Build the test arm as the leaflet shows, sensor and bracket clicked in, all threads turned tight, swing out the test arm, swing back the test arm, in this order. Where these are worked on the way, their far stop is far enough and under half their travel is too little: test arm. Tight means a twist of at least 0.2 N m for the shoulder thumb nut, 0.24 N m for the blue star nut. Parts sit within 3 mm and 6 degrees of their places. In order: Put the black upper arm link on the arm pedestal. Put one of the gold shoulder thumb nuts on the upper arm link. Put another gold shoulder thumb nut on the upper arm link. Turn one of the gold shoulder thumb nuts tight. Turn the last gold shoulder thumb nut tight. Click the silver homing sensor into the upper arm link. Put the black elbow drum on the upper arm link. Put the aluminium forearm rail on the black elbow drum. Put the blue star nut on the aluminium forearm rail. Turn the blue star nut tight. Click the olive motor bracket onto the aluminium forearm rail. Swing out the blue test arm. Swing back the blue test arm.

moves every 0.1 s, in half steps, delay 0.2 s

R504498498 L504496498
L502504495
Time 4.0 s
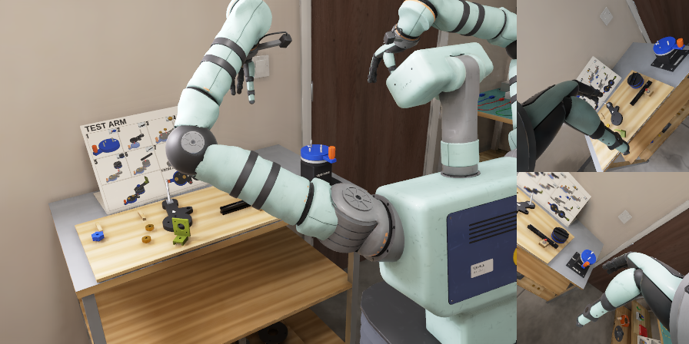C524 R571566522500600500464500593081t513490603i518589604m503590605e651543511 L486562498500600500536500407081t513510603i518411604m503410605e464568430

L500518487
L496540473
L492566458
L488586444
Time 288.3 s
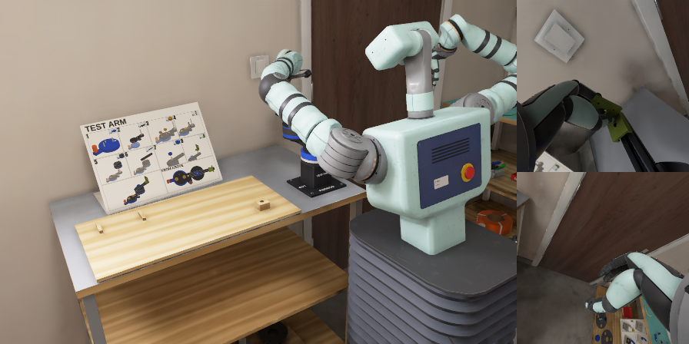C524 R641591627499600500492500600045t512511604i518568606m503568606e708582592 L511612654498600505546506412000t514468604i524457606m505456606e505575559

L497514499
L497514497t503473486m499514491
L497516497
hold
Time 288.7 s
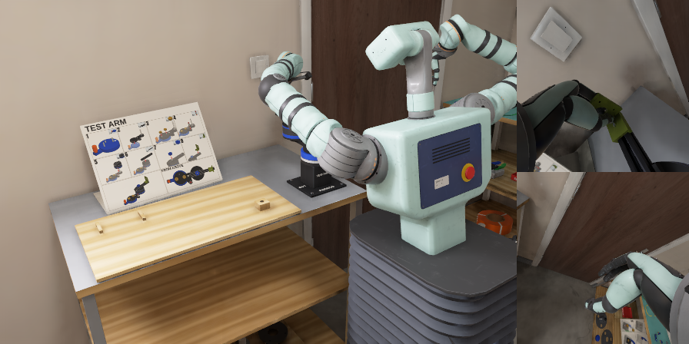C524 R641591627499600500492500600045t512511604i518568606m503568606e708582592 L512614654497600505546506411000t513467604i521456606m505456606e505576559

hold
L496514500
L496512500
L496508500
L497502499
L497498497
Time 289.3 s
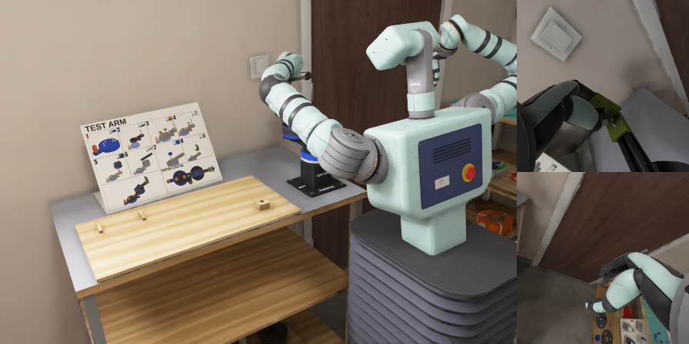C524 R641591627499600500492500600045t512511604i518568606m503568606e708582592 L512614654497600505546506411000t513467604i521456606m504456605e505576559

L497494497
L497492497
L497492497
hold
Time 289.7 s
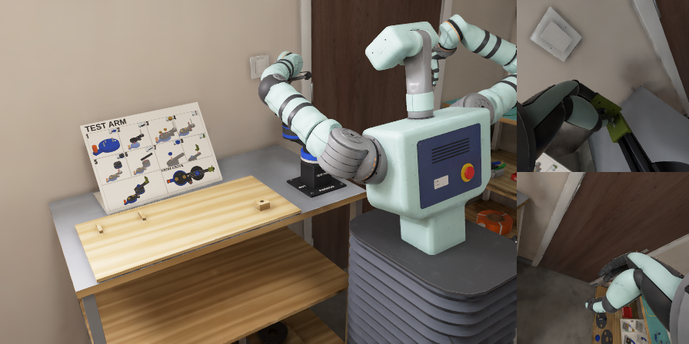C524 R640591627499600500492500600045t512511604i518568606m503568605e708582592 L511614654497600505546505411000t513468604i520457606m504457605e505576559

hold
Lt502485494i498507497m500507496
Lt500499500i500501500m500501500
Lt500501500i500499500m500499500
Lt500501500i500498500m500498500
Lt500501499i500497500m500498499
Lt500501499i500497500m500497500
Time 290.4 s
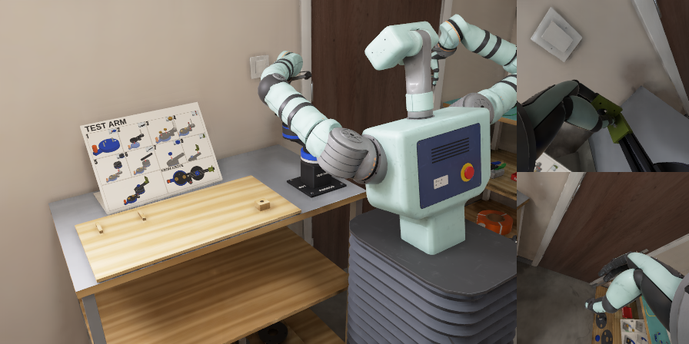C524 R640591627499600500492500600045t512511604i518568606m503568606e708582592 L511613655497600505546506411004t513472605i521456606m505455605e505575558

Lt500507500i500489500m500490500
Lt500513500i500485500m500485500
Lt500514500i500484499m500484500
Lt500514500i499489499
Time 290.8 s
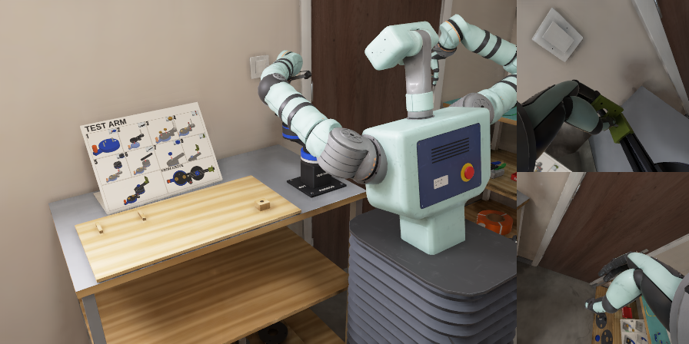C524 R640591627499600500492500600045t512511604i518568606m503568606e708582592 L511613655497600505546506411013t513474604i521449606m505449605e505575559

Lt500507500i499495500m501495500
Lt500501500
hold
Lt500498501
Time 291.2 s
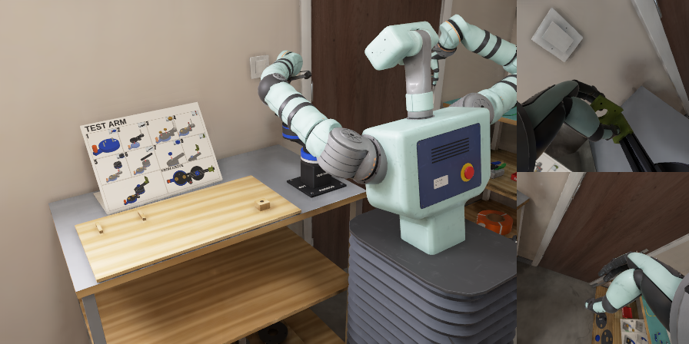C524 R640591627499600500492500600045t512511604i518568606m503568606e708582592 L511613655497600505546506411039t513487604i520436606m506436605e505575559

hold
Lt500499500
L500496496
L500494496
L498486496
L498474496
L501456497
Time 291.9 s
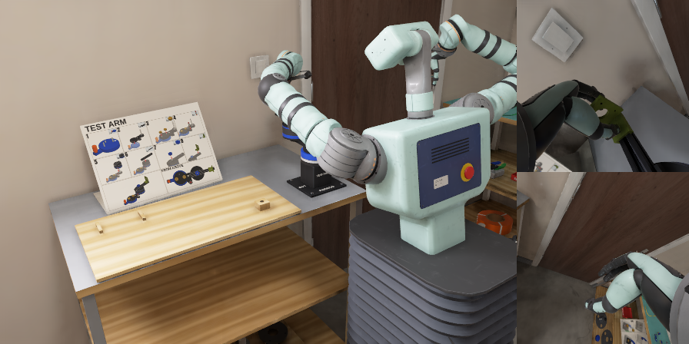C524 R640591627499600500492500600045t512511604i518568606m503568606e708582592 L511613654497600505546505411038t513486604i520436606m506436605e505575558

L501436497
L504430489500498500500
L510436478500492500500
L519454460500486500500e506458480
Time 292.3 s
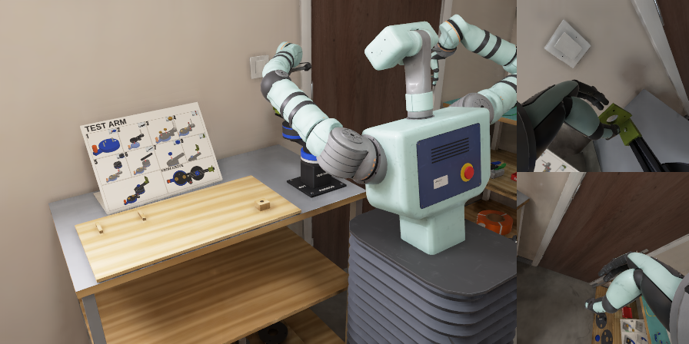C524 R640591627499600500492500600045t512511604i518568606m503568605e708582592 L511602654498600505546505412038t513486604i520436606m506436605e508571559

L529480438500476500500e491454467
L540506418497468499500e486456460
L549526405497462499500e494454459
L553536399497460499500e506454464
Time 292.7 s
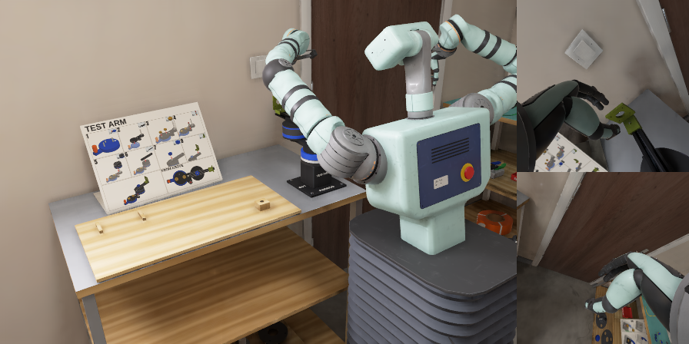C524 R640591627499600500492500600045t512511604i518568606m503568606e708582592 L517596645497600505558506419038t513486604i520436606m506436605e506561551

L554538396497458497500e518452468
L552538397496458495500
L552538397497458497500
L552538397495458498500
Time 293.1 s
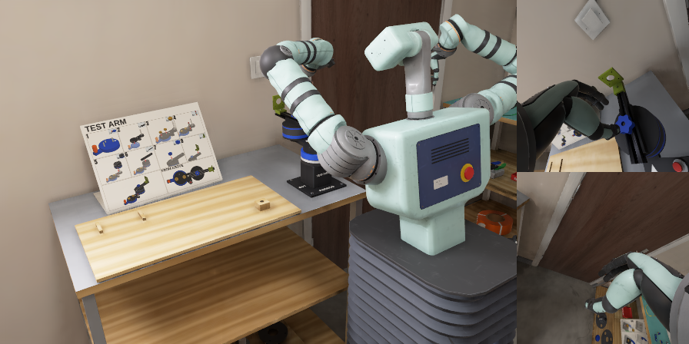C524 R640591627499600500492500600045t512511604i518568606m503568605e708582592 L528604623497600504580504440038t513486604i520436606m506436605e509550542

L552540397495458498500
L552540397497458497500
L553540399497458497500
L547538410497462497500
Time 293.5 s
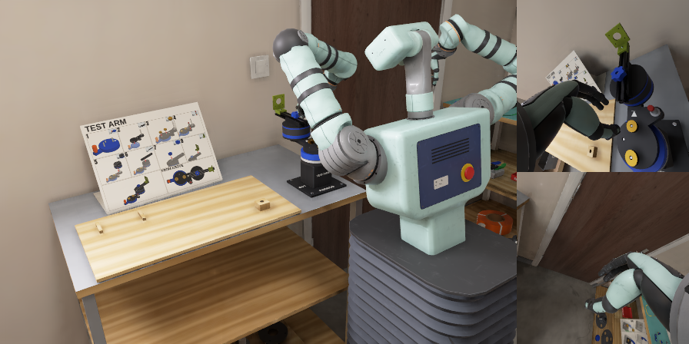C524 R640591627499600500492500600045t512511604i518568606m503568606e708582592 L539613601498600502594503467038t513486604i520436606m506436605e521540537

L537536428497470497500e560478492
L525530449497480497500e558482491
L511520471499488498500e541490494
L504510485499494498500e520498500
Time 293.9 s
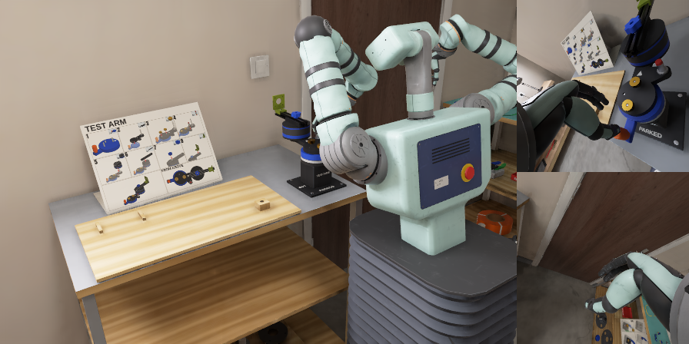C524 R641591627499600500492500600045t512511604i518568606m503568605e707582592 L548621584499600501600501492038t513486604i520436606m506436605e534534535

hold
L498500496
hold
hold
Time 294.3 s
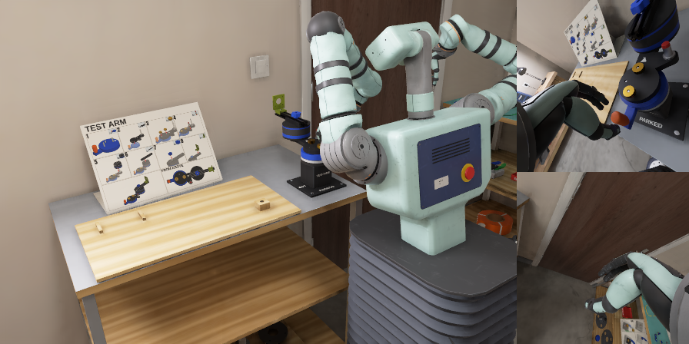C524 R640591627499600500492500600045t512511604i518568606m503568605e707582592 L550624581500600500600500496038t513486604i520436606m506436605e537534534

L499502498
L499506498
L499514498
L497522499e513506514
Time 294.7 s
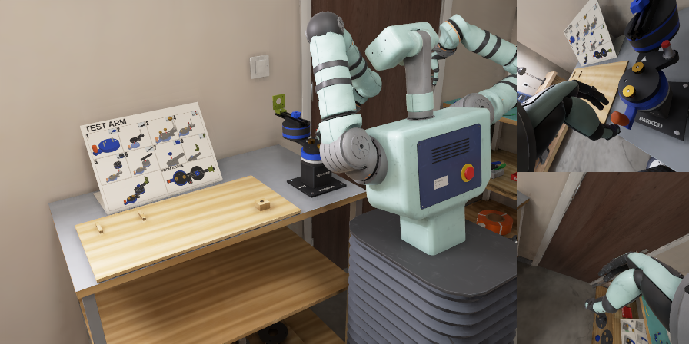C524 R641591627499600500492500600045t512511604i518568606m503568605e707582592 L550624581500600500600500496038t513486604i520436606m506436605e537534535

L497522497e518506511
L500518496e514506511
L500514496e509506511
L499508498e506504508
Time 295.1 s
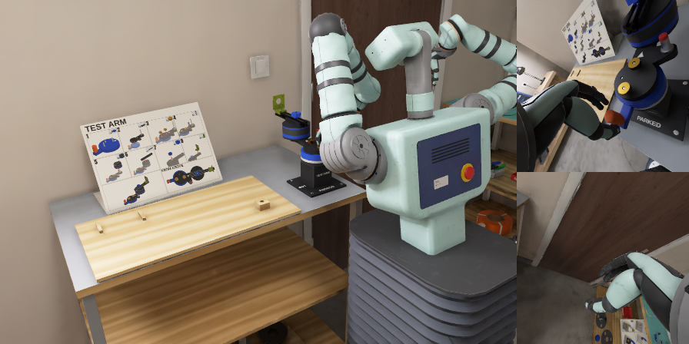C524 R640591627499600500492500600045t512511604i518568606m503568606e707582592 L549629581500600500600500496038t513486604i520436606m506436605e540535537

L499502498
hold
hold
Lt500495500i500506500m500505500
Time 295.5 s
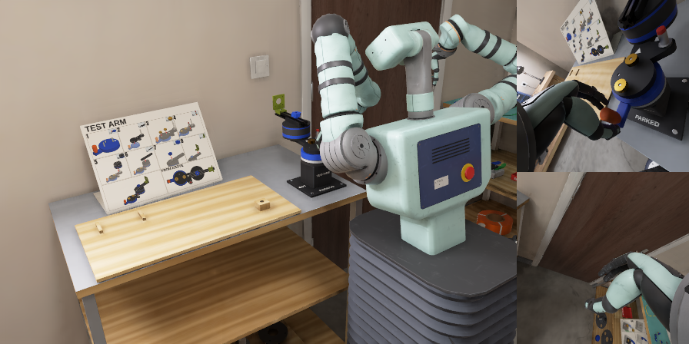C524 R640591627499600500492500600045t512511604i518568606m503568606e707582592 L549631581500600500600500496038t513486604i520436606m506436605e541536538

Lt500489500i500511500m500511500
Lt500495500i500503500m500502500
Lt501482495i499509497m499508497
Lt500499500i500503500m500504500
hold
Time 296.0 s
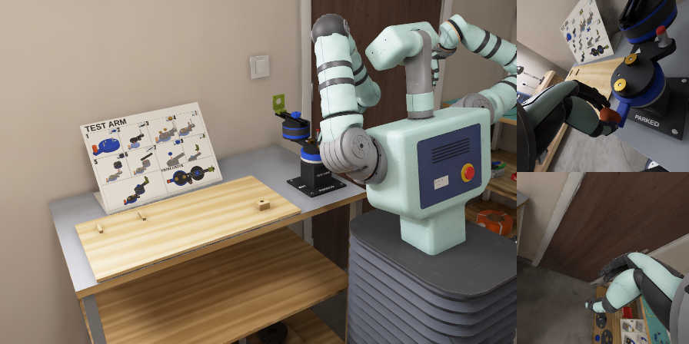C524 R640591627499600500492500600045t512511604i518568606m503568606e707582592 L549631581500600500600500496023t513478604i520443606m506442605e541536538

Lt500492498i500503499m500502499
Lt502477491i498511496m499509495
Lt502477491m499509495
Lt502477491i499511496m500511496
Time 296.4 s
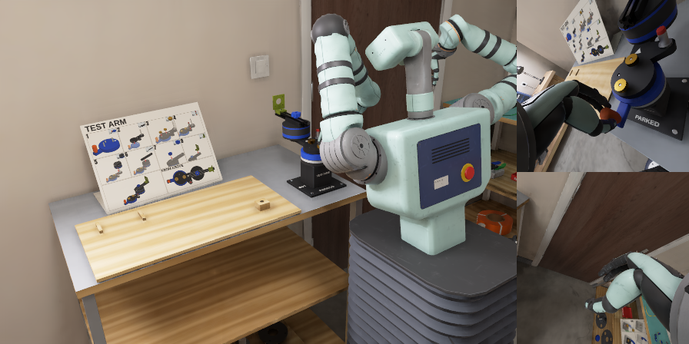C524 R640591627499600500492500600045t512511604i518568606m503568605e707582592 L549631581500600500600500496015t513474603i520447605m505446604e541536538

L496498495500506500500i499512496m500511496
L490498492500514500500
L482498490500520500500t502478491i498510496m499510496
L477498488500528500500t501478492i498509497m500508497
